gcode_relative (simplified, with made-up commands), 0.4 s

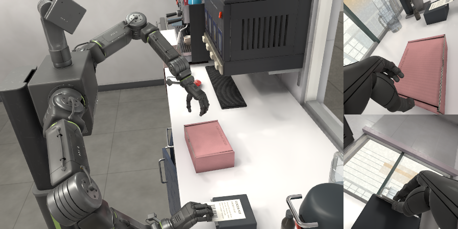R 456 -387 965, 87 30 -40, 42 -3 90, 0, tips 13 32 105, 18 43 106, 3 46 105, -10 48 102, -23 44 92. L 510 90 1029, -8 -9 -99, -74 68 0, 44, tips 13 -11 104, 18 -68 105, 4 -67 105, -10 -68 102, -23 -70 91. Base. Camera 337 -1069 1725, 5 86 -51, 99 -11 -8

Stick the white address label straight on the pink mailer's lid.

T1 G91 G1 X-8.8 Y0.5 Z39.7 A-0.2 B-2.5 C0.5 S0.0
T1 M100 (thumb) 0.2 9.4 -4.1
T1 M100 (index) -0.2 -5.6 -2.6
T1 M100 (middle) 0.1 -2.9 -1.0
T1 M100 (ring) 0.0 -1.4 -0.8
T2 G91 G1 X0.0 Y0.0 Z0.0 A0.0 B0.0 C0.0 S43.9
